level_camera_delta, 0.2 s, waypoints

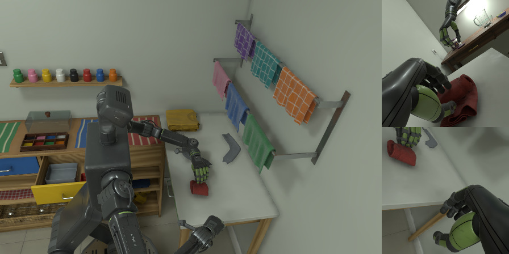R 196 1117 715, 14 97 22, 50 -26 83, 34, tips 15 22 124, 21 71 125, 4 71 125, -13 72 122, -28 74 109. L 153 1174 1055, 16 78 -60, -21 63 75, 22, tips 15 -28 124, 21 -65 125, 4 -65 125, -13 -65 121, -28 -68 110. Base. Camera 1383, 6 60 79, 100 -10 0

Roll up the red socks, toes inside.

R500500500500500500501t500500500i500500500m500499500r500500500l500500500 L498497509516500504502t500502500i500500500m500498500r500498500l500498500 B500500500
